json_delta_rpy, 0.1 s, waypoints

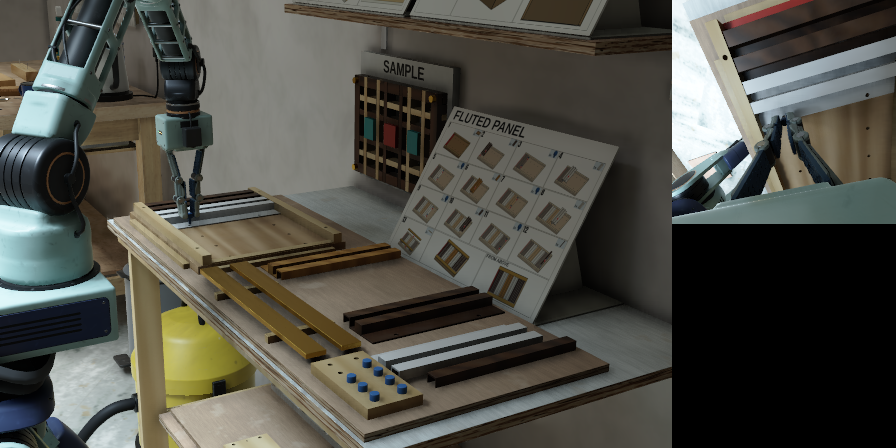R 381 369 928, 1 0 -100, 100 -1 1, 10. Base. Camera -220 -1288 1418, 47 83 -29, 87 -49 0

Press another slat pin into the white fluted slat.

{"arm": {"position": {"x": -0.1, "y": -0.2, "z": -4.8}, "rotation": {"roll": 0.2, "pitch": 0.4, "yaw": 0.5}, "grip": 0.00}, "base": {"forward": -0.2, "left": -0.8, "turn_left": 0.0}}
